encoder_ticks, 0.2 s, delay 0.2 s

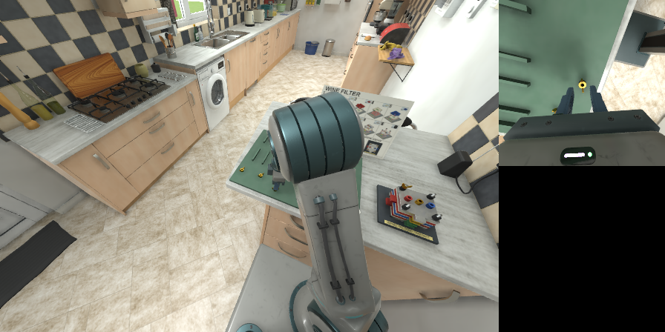R joints -63 29 -34 117 25 40 85, 420 250 60, 0 -1 -100, -95 -31 0, 30. Torso joints 582. Base. Camera -6 183 669, 59 27 -76, 42 -91 0
1332,2383,1658,3385,2328,2508,3016,30,582,0,0,2048

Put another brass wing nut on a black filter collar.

1354,2424,1681,3400,2378,2457,2969,30,582,0,0,2048
